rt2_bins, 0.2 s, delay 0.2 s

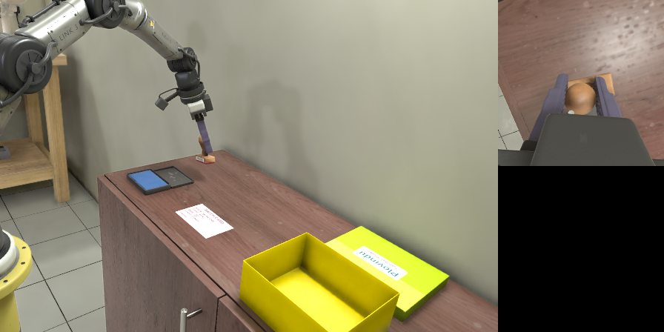R 579 204 896, 32 -9 -94, -42 -90 -5, 29. Camera -17 -615 1294, 62 67 -41, 76 -64 10

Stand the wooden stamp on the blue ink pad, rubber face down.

0 93 136 127 141 127 134 254
